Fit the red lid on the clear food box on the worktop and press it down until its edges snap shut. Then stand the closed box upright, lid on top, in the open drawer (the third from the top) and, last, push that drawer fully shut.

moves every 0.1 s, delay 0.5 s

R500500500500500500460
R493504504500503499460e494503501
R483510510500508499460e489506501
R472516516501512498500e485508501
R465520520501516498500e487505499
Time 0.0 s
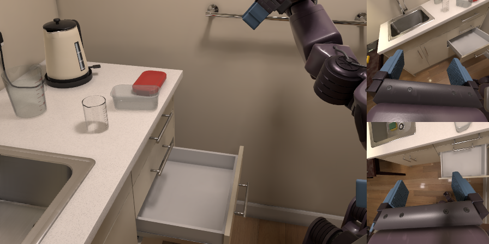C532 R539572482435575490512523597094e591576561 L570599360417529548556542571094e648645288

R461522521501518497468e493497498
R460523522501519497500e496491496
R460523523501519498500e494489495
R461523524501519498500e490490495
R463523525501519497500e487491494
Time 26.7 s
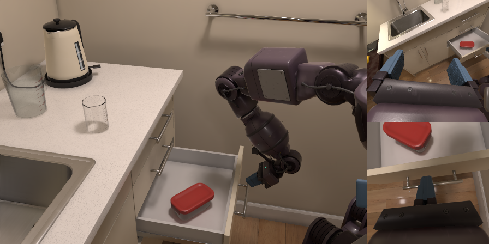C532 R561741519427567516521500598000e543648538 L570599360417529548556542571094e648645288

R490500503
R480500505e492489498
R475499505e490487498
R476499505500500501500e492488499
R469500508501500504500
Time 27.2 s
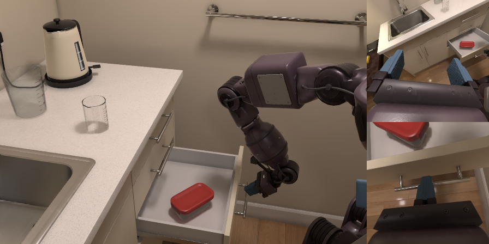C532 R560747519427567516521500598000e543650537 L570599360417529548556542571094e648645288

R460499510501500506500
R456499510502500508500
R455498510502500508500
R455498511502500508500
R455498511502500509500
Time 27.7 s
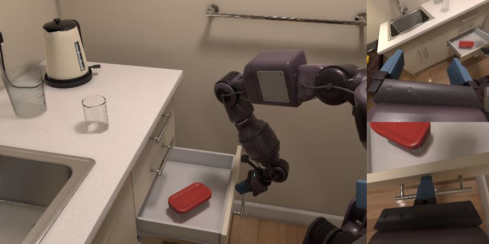C532 R550747521427566516521500598000e540646536 L570599360417529548556542571094e648645288

R455498511502500509500e494498494
R455499510502500508500
R455499510502501508500
R456499510501501508500
R457499510501500507500
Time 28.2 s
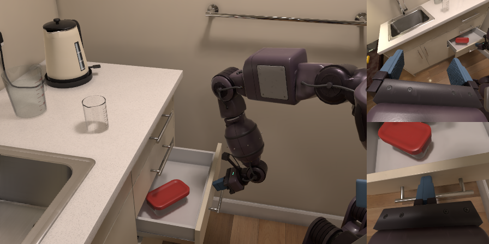C532 R525747527418554518521500598000e537641536 L570599360417529548556542571094e648645288

R457499510502500507500
R457499510502500508500
R458499510502500508500
R466499508501500506500e496508491
R474499506501500503500
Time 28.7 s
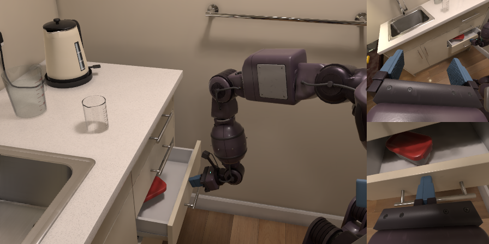C532 R502747532411541519521500598000e535642533 L570599360417529548556542571094e648645288

R481500505
R484500504
R485500504
R486500503
R492500502
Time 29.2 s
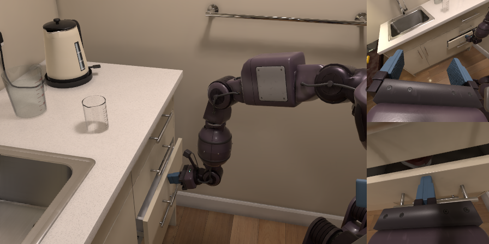C532 R482746536407530520521500598000e534646529 L570599360417529548556542571094e648645288

hold
hold
hold
hold
R511497497
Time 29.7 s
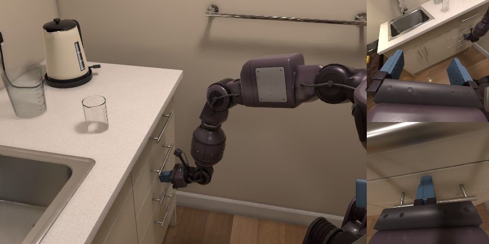C532 R475746538407530520521500598000e533647527 L570599360417529548556542571094e648645288

R523494494500500501540
R533491492500500501540
R538490491500500500540
R539489491500500500540
R537490491500500500540e501491506
R529492493500500500540
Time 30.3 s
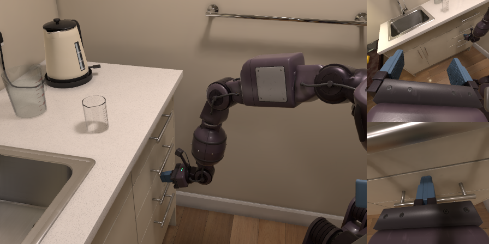C532 R480745537407529520521500598000e533645529 L570599360417529548556542571094e648645288

R520494495500500500540
R511497498500500500535
hold
R500500500
hold
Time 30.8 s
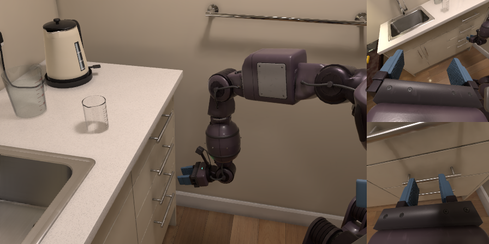C532 R498740533407530520521500598052e534640533 L570599360417529548556542571094e648645288

hold
hold
hold
hold
hold
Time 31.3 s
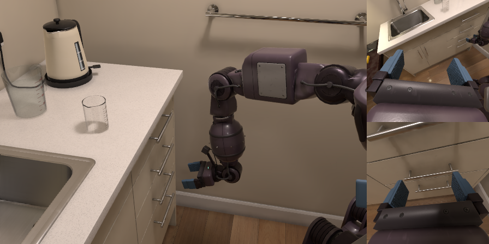C532 R502739532407529520521500598094e535639534 L570599360417529548556542571094e648645288

hold
hold
hold
hold
hold
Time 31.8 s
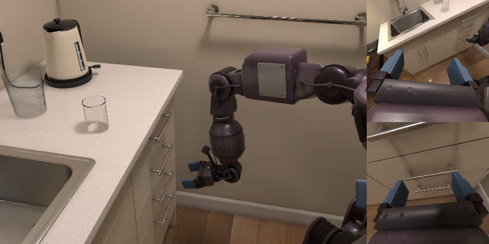C532 R502739532407529520521500598094e535639534 L570599360417529548556542571094e648645288

done
